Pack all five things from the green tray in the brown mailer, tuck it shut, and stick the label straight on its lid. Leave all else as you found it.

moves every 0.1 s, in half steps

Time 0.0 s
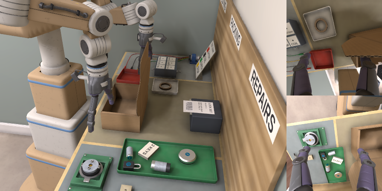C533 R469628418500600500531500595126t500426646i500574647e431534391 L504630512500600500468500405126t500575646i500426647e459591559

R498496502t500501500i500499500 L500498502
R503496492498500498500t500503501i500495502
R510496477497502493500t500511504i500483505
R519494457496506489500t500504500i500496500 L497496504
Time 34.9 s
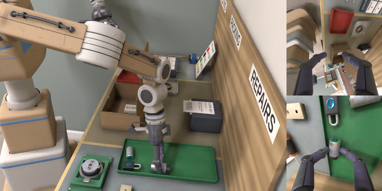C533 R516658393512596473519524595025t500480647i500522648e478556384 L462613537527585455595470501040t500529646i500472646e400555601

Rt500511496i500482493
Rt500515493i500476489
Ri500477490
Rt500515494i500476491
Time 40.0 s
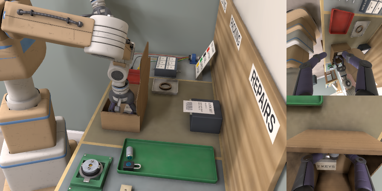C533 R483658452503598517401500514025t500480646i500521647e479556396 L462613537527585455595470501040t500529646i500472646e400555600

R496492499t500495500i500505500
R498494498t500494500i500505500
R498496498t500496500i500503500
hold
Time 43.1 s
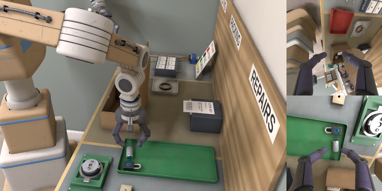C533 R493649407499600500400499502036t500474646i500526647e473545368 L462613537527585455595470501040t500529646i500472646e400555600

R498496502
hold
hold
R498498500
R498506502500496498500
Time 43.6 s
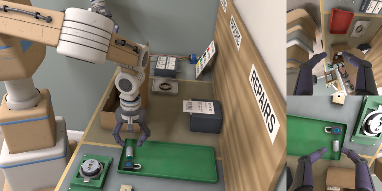C533 R493649407500600500400500502036t500474646i500526647e473545369 L462613537527585455595470501040t500529646i500472646e400555600

R495520503500488498500
R495528503500486498500e504526511
R498526502e503528509
R498520500e503524509
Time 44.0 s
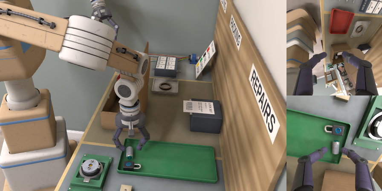C533 R492655408500600500400500495036t500474646i500526647e474549370 L462613537527585455595470501040t500529646i500472646e400555600

R498518500500500500500e501518506
R498514500
R498506500
R502500500
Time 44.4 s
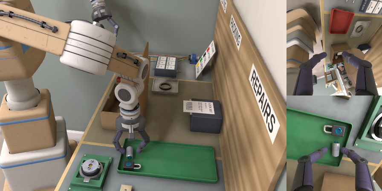C533 R492657408500600500400500495036t500474646i500526647e474552370 L462613537527585455595470501040t500529646i500472646e400555600

R508498499
R512496500
R512496500
R510496502
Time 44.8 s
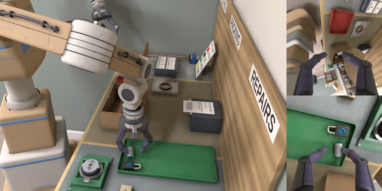C533 R495657408500600500400500495036t500474646i500526647e474552371 L462613537527585455595470501040t500529646i500472646e400555600

R504498501
R500502500
R494506499
R492510499
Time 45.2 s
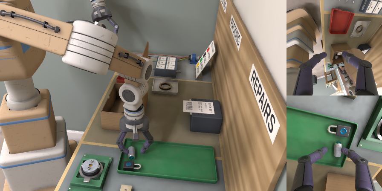C533 R495658408500600500400500495036t500474646i500526647e474552372 L462613537527585455595470501040t500529646i500472646e400555600

R492512499
R494510499i500499500
hold
hold
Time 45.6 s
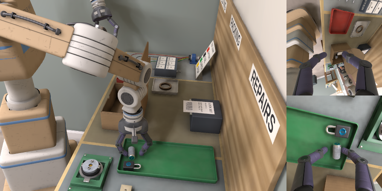C533 R495660408500600500400500495035t500474646i500525647e474554372 L462613537527585455595470501040t500529646i500472646e400555600

hold
Rt500505500i500495500
hold
Ri500495500
Rt500505500i500495500
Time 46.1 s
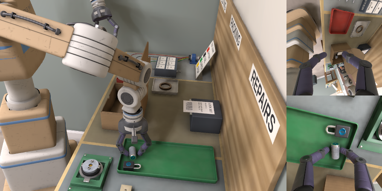C533 R494660408500600500400500495026t500479646i500521647e474554372 L462613537527585455595470501040t500529646i500472646e400555600

Ri500495500
Rt500504500i500494500
Rt500504500i500494500
Rt500501500i500498499
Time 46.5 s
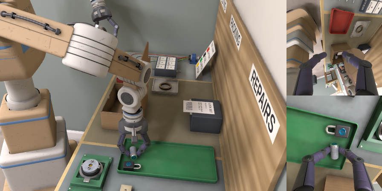C533 R494660408500600500400500495019t500483646i500518648e474554372 L462613537527585455595470501040t500529646i500472646e400555600

Rt500505498i500491496
Rt500510496i500483493
Rt500513494i500480491
Ri500481492
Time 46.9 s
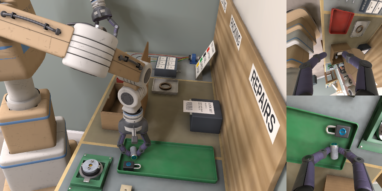C533 R495660408500600500400500495016t500484645i500516646e474554372 L462613537527585455595470501040t500529646i500472646e400555600

Rt500513495i500481492
hold
hold
R496478499
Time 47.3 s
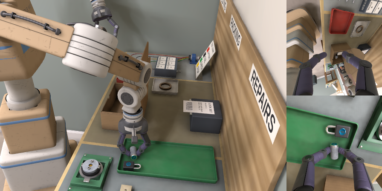C533 R494660408500600500400500495016t500484645i500516646e474554372 L462613537527585455595470501040t500529646i500472646e400555600

R492456499500504500500
R480432501500514500500
R462418508500526500500
R452416522500542500500
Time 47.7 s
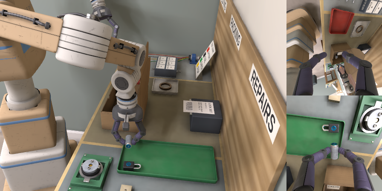C533 R489646409501600500400501508016t500484645i500516646e473548367 L462613537527585455595470501040t500529646i500472646e400555601

R449422538500558502500
R450428559500570502500e517466535 Le504498499
R453436575500576502500e522466560
R464454585498578502500e529466580
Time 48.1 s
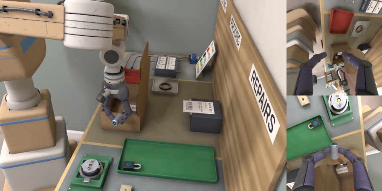C533 R480633422501600500416500554016t500484645i500516646e475541372 L462613537527585455595470501040t500529646i500472646e400555601

R473466593500580502500e527470594
R481480600500580500500e524484599
R489488606502580500500e514486610
R490496608500578500500e508494613
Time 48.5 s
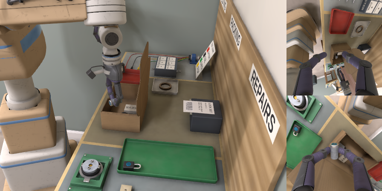C533 R477630442500600499458501591016t500484645i500516646e480536393 L462614537527585455595470501040t500529646i500472646e400555600

R494496612500578500500e500502613
R494500609502576500500e493504604
R496510597502570498500e486508597
R500518573502550498500
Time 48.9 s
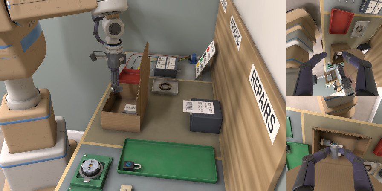C533 R476631464500600499506501600016t500484645i500516646e478536415 L462613537527585455595470501040t500529646i500472646e400554601

R501526545502526498500
R500518522
hold
hold
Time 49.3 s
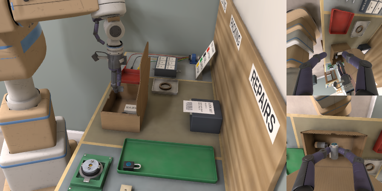C533 R477635469500600499514500599016t500484645i500516646e477540421 L462613537527585455595470501040t500529646i500472646e400555600

hold
hold
hold
R499498496
R499498494
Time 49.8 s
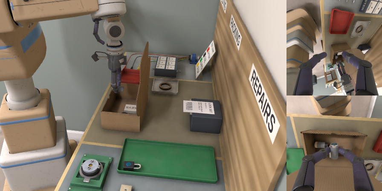C533 R477635469500600500514500599016t500484645i500516646e477540421 L462613537527585455595470501040t500529646i500472646e400555601

hold
R499496496
hold
R498496498500502500500
R498508498
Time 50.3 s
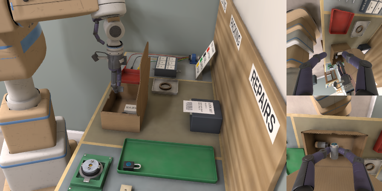C533 R477635468500600500514500599016t500484645i500516646e477540421 L462613537527585455595470501040t500529646i500472646e400555601

R498526498
R498548498
R498564498
R498572498
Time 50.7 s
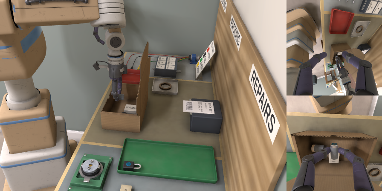C533 R477646468500600499514501599016t500484645i500516646e477547422 L462613537527585455595470501040t500529646i500472646e400555601

R498570498502500500500
R498558498
R498540498
R498526498
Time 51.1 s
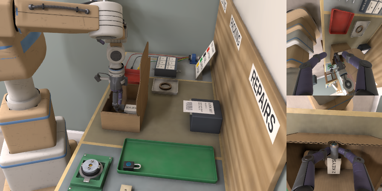C533 R477657468500600500514500599016t500484645i500516646e475556424 L462613537527585455595470501040t500529646i500472646e400555601

R496522497500500500500
R498516498e494508511
hold
Rt500507498i500490497
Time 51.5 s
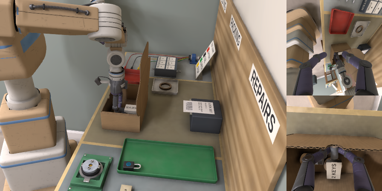C533 R477660469500600500514500599016t500484646i500516646e474558425 L462613537527585455595470501040t500529646i500472646e400555601

Rt500499500i500499500
R498494498t500498500i500502500
R498490498t500496500i500504500
R498490498t500495500i500506500
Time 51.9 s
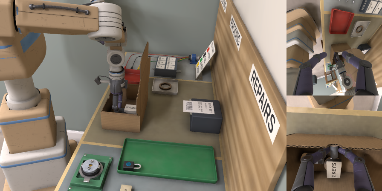C533 R477659468500600500515500599023t500480646i500519647e475557425 L462613537527585455595470501040t500529646i500472646e400555601

Rt500495500
hold
hold
hold
R498478498
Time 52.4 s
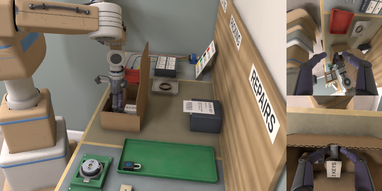C533 R477659468500600500515500599031t500476646i500523647e475557425 L462613537527585455595470501040t500529646i500472646e400555601

R496454497
R498422498
R497398493500498500500
R496384477e513418468
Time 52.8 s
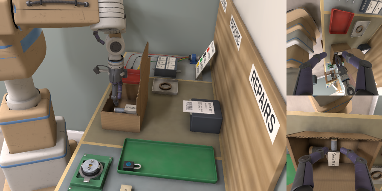C533 R477645468500600500514500599031t500476646i500523647e477548422 L462613537527585455595470501040t500529646i500472646e400555601

R491390454500496500500t500499500i500501499
R488422411500496500500
R488464374498494502500t500498500i500502500
R501490356498494502500
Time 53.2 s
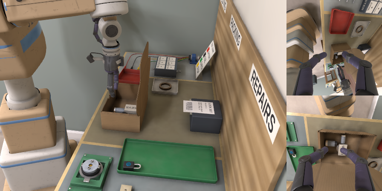C533 R475629453501600501511499599033t500475646i500524646e480536405 L462613537527585455595470501040t500529646i500472646e400555600

R518500353500494502500t500498500i500502500e492492365
R536508358500494502500i500502500
R545514363498494502500t500498500i500502500
R548524366498494500500i500502500
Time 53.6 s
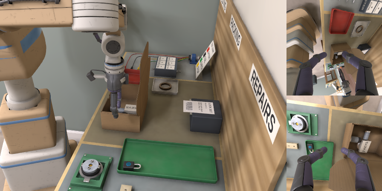C533 R482631424500600501507499600037t500473646i500526647e476536377 L462613537527585455595470501040t500529646i500472646e400555601

R545534372t500498500i500502500
R538550383498496500500
R529564399498494500500
R517566434i500501500
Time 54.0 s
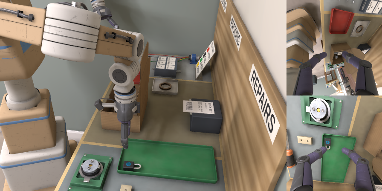C533 R490641400499600500503500600041t500471646i500528647e469542360 L462613537527585455595470501040t500529646i500472646e400555601

R507554471
R501532492
hold
R498498502
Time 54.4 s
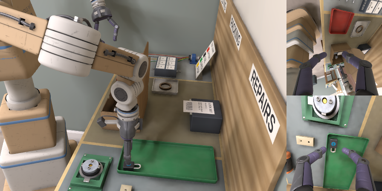C533 R491649396500600500502500600041t500471646i500529647e468546359 L462613537527585455595470501040t500529646i500472646e400555601

hold
hold
hold
R497496504
hold
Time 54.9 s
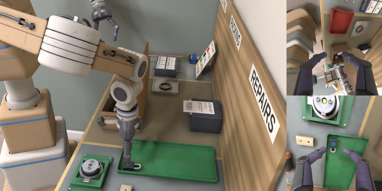C533 R491649396500600500503500600041t500471646i500529647e468546359 L462613537527585455595470501040t500529646i500472646e400555601

R497496504
hold
hold
hold
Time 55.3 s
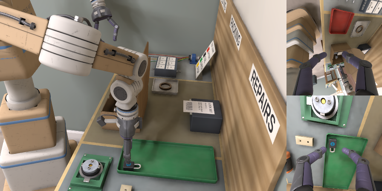C533 R491649396500600500502500600042t500471646i500529647e468546360 L462613537527585455595470501040t500529646i500472646e400555601

R496512499
R494528499
R494530497500502500500
R498522498
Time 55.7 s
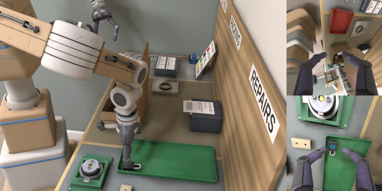C533 R491654396500600500503500600042t500471646i500529647e469549361 L462613537527585455595470501040t500529646i500472646e400555601

R498518500
R498516500
R498510500
R498502502
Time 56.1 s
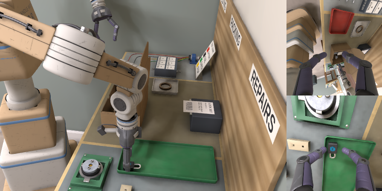C533 R491658396500600500503500600042t500471646i500529647e469551361 L462613537527585455595470501040t500529646i500472646e400555601

R497498508
R498496512e501510504
R500496514
R498498514
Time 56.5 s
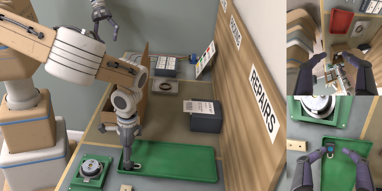C533 R491657399500600500503500600042t500471646i500529647e469553362 L462613537527585455595470501040t500529646i500472646e400555601

R499498516
R498498514
R498498510
R497498504
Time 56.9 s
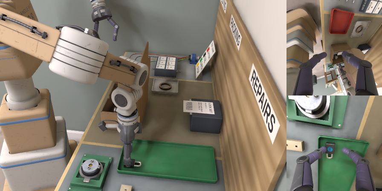C533 R491657401500600500503500600042t500470646i500529647e471553364 L462613537527585455595470501040t500529646i500472646e400555601

R498502498
R497508493
R497512493
R499512496
